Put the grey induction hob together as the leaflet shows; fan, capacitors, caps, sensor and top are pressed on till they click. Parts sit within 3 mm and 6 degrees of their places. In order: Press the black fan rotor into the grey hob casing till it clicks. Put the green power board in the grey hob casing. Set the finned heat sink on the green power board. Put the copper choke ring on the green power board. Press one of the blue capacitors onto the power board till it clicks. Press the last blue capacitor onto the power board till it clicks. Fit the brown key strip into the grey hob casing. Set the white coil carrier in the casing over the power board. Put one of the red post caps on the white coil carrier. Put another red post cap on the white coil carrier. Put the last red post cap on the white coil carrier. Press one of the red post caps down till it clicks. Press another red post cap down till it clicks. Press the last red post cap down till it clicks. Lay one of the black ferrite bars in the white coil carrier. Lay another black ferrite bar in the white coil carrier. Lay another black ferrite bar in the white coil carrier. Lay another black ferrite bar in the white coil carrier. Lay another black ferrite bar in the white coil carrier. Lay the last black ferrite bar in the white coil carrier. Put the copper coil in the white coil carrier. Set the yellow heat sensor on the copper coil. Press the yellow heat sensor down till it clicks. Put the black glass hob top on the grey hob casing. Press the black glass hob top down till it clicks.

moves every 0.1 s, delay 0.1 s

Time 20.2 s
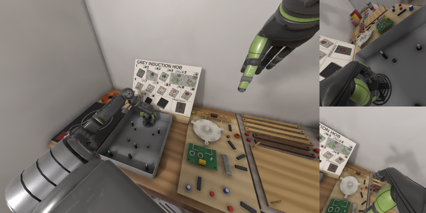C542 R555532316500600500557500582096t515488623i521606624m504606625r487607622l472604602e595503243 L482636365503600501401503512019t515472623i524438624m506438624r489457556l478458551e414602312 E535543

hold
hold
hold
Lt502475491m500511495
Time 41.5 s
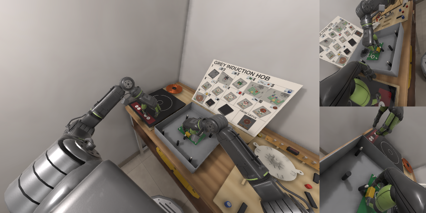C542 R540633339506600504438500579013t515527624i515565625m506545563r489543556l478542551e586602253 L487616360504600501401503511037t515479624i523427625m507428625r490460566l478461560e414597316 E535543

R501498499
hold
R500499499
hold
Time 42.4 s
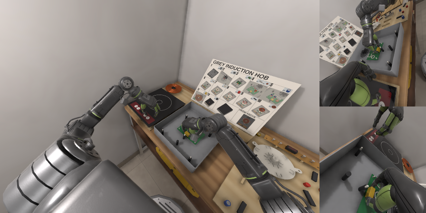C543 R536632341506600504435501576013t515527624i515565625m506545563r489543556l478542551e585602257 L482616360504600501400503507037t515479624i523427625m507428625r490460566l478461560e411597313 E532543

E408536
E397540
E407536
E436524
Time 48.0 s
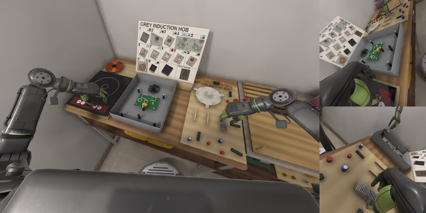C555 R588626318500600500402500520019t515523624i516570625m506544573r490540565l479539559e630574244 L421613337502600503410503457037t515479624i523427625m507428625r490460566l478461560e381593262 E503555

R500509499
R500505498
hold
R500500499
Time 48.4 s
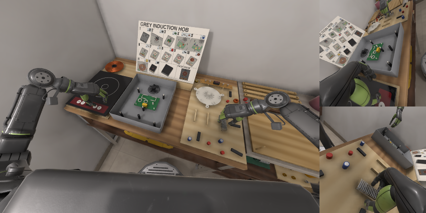C555 R588630318500600500402500520024t515520624i515574625m506544574r490540566l479539559e629576244 L421613337502600503410503457037t515479624i523427625m507428625r490460566l478461560e381593262 E503555

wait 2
Rt500503500i500497500
Rt500505500i500495500
hold
Rt500504500i500495500
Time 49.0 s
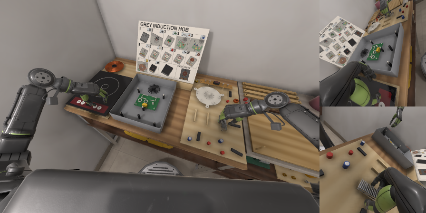C555 R588630318500600500402500520020t515523624i515571625m506544574r490540566l479539559e629577244 L421613337502600503410503457037t515479624i523427625m507428625r490460566l478461560e381593262 E503555

Rt500503500i500495500
Rt500503500i500495500
Rt500503500i500495500
Rt500503500i500494500
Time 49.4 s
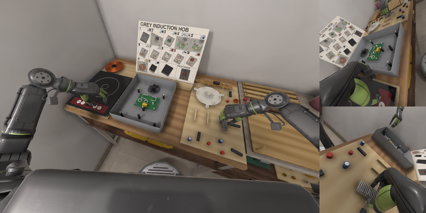C555 R588630318500600500402500520014t515526624i515566626m506544574r490540566l479539559e629577244 L421613337502600503410503457037t515479624i523427625m507428625r490460566l478461560e381593262 E503555

Rt500502500i500496499
Rt501514496i502485495m500500498r500500498l500501498
Rt502526491i504476489m500500497r500500497l500500497
Rt503531488i505472487
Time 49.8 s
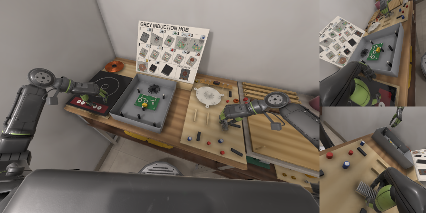C555 R588630318500600500402500520012t515526624i515563625m506544574r490540566l479539559e629577244 L421613337502600503410503457037t515479624i523427625m507428625r490460566l478461560e381593262 E503555

R500498499m500500497r500500497l501500497
R499489499i506472488m500500497r500500497
R499477500500501501500t503530488m500500497l501501498
R493466503500506501500m500500497r500500497l500500498
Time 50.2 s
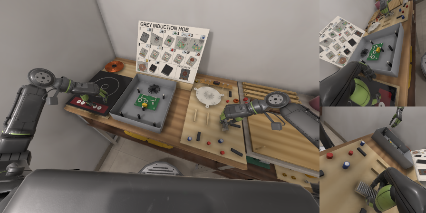C555 R588628318500600500402500520010t516528624i515563625m506544570r490540562l479539555e629575244 L421613337502600503410503457037t515479624i523427625m507428625r490460566l478461560e381593262 E503555

R484459507500511500500
R471462512500515500500t503529489i506471487m500500497r500500497l500500498
R461470516500517500500
R454480518500519500500m500500497r500501498l500501498
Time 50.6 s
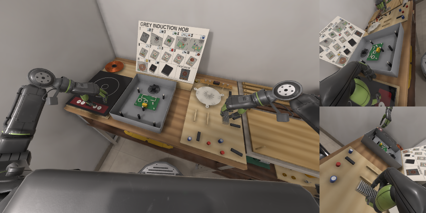C555 R581614321500600500406499534010t516529624i515563625m507544567r490540559l479539553e630573246 L421613337502600503410503457037t515479624i523427625m507428625r490460566l478461560e381593262 E503555

R452487520500520500500
R451493520500521500500m500501497r500501499l500501499
R451496520500522500500
R451497519500522501500t502529489r499501499l500501499
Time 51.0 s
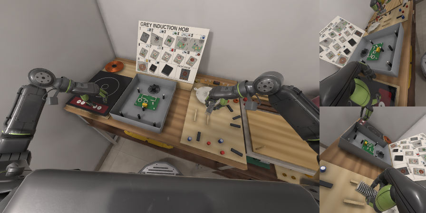C555 R558608331500600500422500563010t516529624i515563625m507545563r490541557l478541551e621584263 L421613337502600503410503457037t515479624i523427625m507428625r490460566l478461560e381593262 E503555

R451498519501523501500
R451498520501524500500
R451498520500524500500r500502499
R451498520500524500500
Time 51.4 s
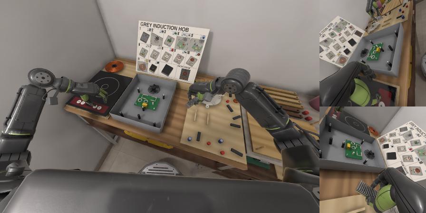C555 R540607339500600500444500583010t515529624i515563625m507545563r490541557l478541551e609590277 L421613337502600503410503457037t515479624i523427625m507428625r490460566l478461560e381593261 E503555

R452499520501523500500
R452499520501523501500
R452499519500523501500
R452500519500522500500e443494527
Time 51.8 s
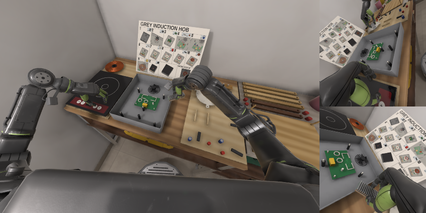C555 R516607349499600499480500598010t515529624i515563625m507545563r490543556l478541551e580595296 L421613337502600503410503457037t515479624i523427625m507428625r490460566l478461560e382593261 E503555

R452502519501520500500e450481527
R454506519501519500500e454476524
R455511519501519500500e448483515
R460520516500518500500e449490507
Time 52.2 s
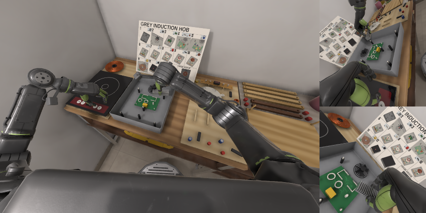C555 R498609357499600500506500600010t515529624i515563625m507545563r490543556l478541551e564588304 L421613337502600503410503457037t515479624i523427625m507428625r490460566l478461560e382593261 E503555

R466528512500515501500e459489504
R479530508501511501500e475490503
R492526503501507501500e489494502
R500517500e497499500
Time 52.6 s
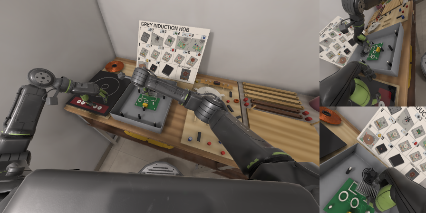C555 R483619363499600500529500596010t515529624i515563625m507545563r490543556l478541551e547584307 L421613337502600503410503457037t515479624i523427625m507428625r490460566l478461560e382593261 E503555

R502505499500501501500e498499500
hold
hold
R500499499
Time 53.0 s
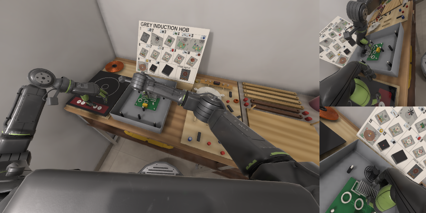C555 R483624363499600500532500595010t515529624i515563625m507545563r490543556l478541551e546583307 L421613337502600503410503457037t515479624i523427625m507428625r490460566l478461560e382593261 E503555

R500500500
R500500501500501500500e497495502
R500500502e495492504
R500500502501501499500e496492503
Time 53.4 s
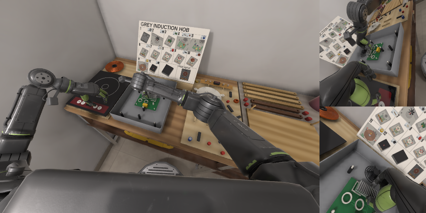C555 R482625364499600500533500595010t515529624i515563625m507545563r490543556l478541551e546582308 L421613337502600503410503457037t515479624i523427625m507428625r490460566l478461560e382593261 E503555

R500501501e497494502
R500501499500500500500e499494502
R501502499e500496501
R502503499e500496501
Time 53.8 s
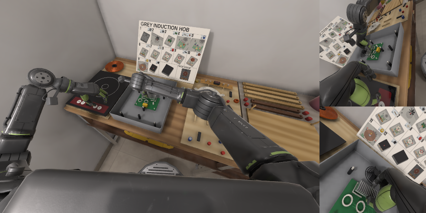C555 R482625364499600501533499594010t515529624i515563625m507545563r490543556l478541551e545580308 L421613337502600503410503457037t515479624i523427625m507428625r490460566l478461560e382593261 E503555

R502503499e499496502
R501502499e499495502
R501502499e499495502
R501501499e499495501
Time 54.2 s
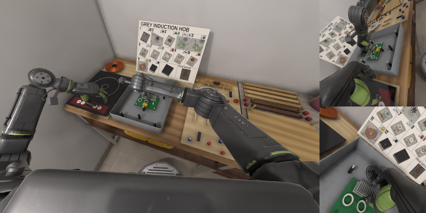C555 R482627364499600501533500594010t515529624i515563625m507545563r490543556l478541551e546578309 L421613337502600503410503457037t515479624i523427625m507428625r490460566l478461560e382593261 E503555

R501501499e498497501
R501501499
R501501499
R501499499
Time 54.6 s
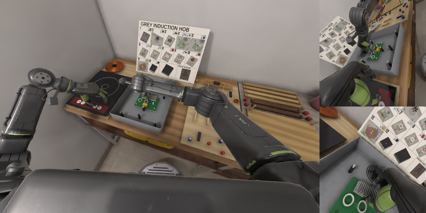C555 R482628365499600501533500594010t515529624i515563625m507545563r490543556l478541551e546577310 L421613337502600503410503457037t515479624i523427625m507428625r490460566l478461560e382593261 E503555

hold
hold
L501499499
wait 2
Rt502521493i504479492
Rt501506499i501494499
Rt500499500i500501500
Rt500497500i500503500
R501499499t500495500i500505500m500500501
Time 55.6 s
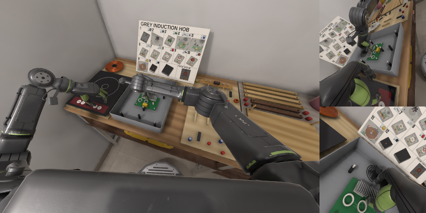C555 R482628365499600501533500594013t515527624i515565626m507545563r490543556l478541551e546577310 L421613337502600503410503457037t515479624i523427625m507428625r490460566l478461560e382593261 E503555

Rt500492500i500509500m500499505r500499502l500499501
Rt500494500i500507500m500498507r500498506l501498505
Rt500497500m500498508r500498504l500499504
Rm500500506r500498507l501499506
